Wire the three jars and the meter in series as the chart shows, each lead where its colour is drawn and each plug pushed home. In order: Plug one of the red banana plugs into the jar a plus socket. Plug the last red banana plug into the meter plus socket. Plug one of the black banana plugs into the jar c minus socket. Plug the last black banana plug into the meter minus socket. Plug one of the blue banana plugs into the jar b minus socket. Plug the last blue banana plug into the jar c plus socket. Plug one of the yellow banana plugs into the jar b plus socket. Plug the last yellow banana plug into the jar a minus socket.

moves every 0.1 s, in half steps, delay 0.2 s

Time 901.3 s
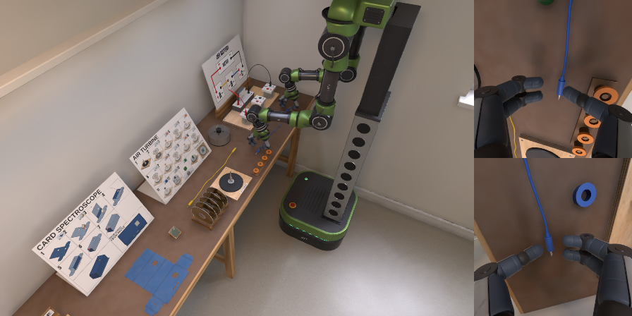C547 R574824656485598509414483548027t500477630i512521631m488521631e648746638 L522823570482598510585521452026t500522629i512479631m488479631e595746541

R503530499493492486500t500501500i500499500 L499530497490500484500t500498499i500502499m500502499
R503528499492496483500 L501528498491500485500t500500501i500501500m500501500
R503524499493500486500 L503522499493500486500
R503516499494500489500 L503514499495500491500i500500501
Rt500499501
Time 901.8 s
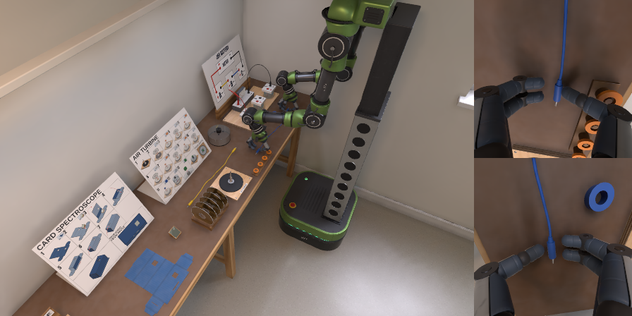C547 R574830656493600503410493542024t500479629i512520630m488520631e640745640 L522830569493600504587508451023t500520629i512480630m488480630e586745545

Lt500502501
Lt500503502
Rt500497503
Lt500503503
Rt500502502i500495500m500495500 Lt500497502i500505500m500505500
